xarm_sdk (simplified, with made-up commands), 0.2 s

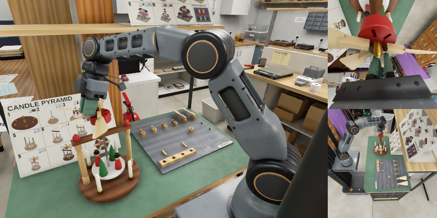R 474 353 333, -17 34 -92, -94 -34 4, 11. Base. Camera -103 389 622, 78 -42 -47, -47 -88 2
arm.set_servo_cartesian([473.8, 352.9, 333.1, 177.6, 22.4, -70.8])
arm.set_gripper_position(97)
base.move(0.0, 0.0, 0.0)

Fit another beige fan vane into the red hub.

arm.set_servo_cartesian([474.3, 353.2, 330.0, 177.6, 22.3, -70.8])
arm.set_gripper_position(1)
